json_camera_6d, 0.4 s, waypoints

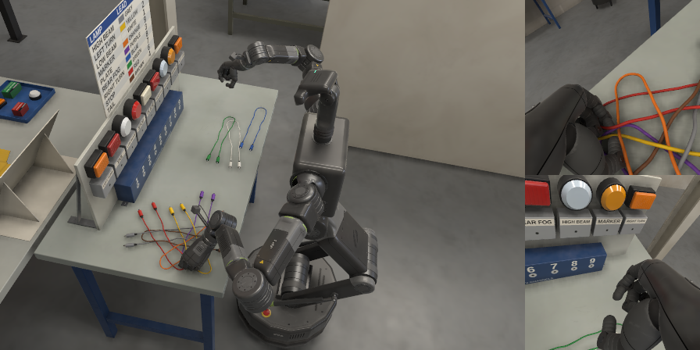R -160 -377 1733, -34 78 53, -62 -61 49, 11, tips 17 28 106, 17 66 108, 6 43 74, -10 40 66, -21 39 59. L -266 305 1471, -33 50 80, 57 -57 59, 1, tips 18 -33 106, 19 -54 108, 6 -43 74, -10 -40 66, -21 -39 59. Base. Camera 1299, 8 -68 -73
{"right": {"position": [-0.160, -0.377, 1.733], "rotation": [-0.704, 0.162, -0.692, -0.624, -0.605, 0.494], "gripper": 0.011, "thumb": [0.017, 0.028, 0.106], "index": [0.017, 0.066, 0.108], "middle": [0.006, 0.043, 0.074], "ring": [-0.010, 0.040, 0.066], "little": [-0.021, 0.039, 0.059]}, "left": {"position": [-0.266, 0.305, 1.471], "rotation": [-0.749, -0.655, 0.098, 0.573, -0.567, 0.591], "gripper": 0.001, "thumb": [0.018, -0.033, 0.106], "index": [0.019, -0.054, 0.108], "middle": [0.006, -0.043, 0.074], "ring": [-0.010, -0.040, 0.066], "little": [-0.021, -0.039, 0.059]}, "base": [0.000, 0.000, 0.000]}

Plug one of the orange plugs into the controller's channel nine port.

{"right": {"position": [-0.160, -0.376, 1.733], "rotation": [-0.704, 0.162, -0.692, -0.624, -0.605, 0.494], "gripper": 0.012, "thumb": [0.017, 0.028, 0.106], "index": [0.018, 0.065, 0.108], "middle": [0.006, 0.043, 0.075], "ring": [-0.010, 0.041, 0.066], "little": [-0.021, 0.039, 0.059]}, "left": {"position": [-0.265, 0.309, 1.474], "rotation": [-0.750, -0.654, 0.105, 0.577, -0.567, 0.588], "gripper": 0.000, "thumb": [0.018, -0.039, 0.105], "index": [0.019, -0.050, 0.108], "middle": [0.006, -0.044, 0.074], "ring": [-0.010, -0.040, 0.066], "little": [-0.021, -0.039, 0.059]}, "base": [0.000, 0.000, 0.000]}
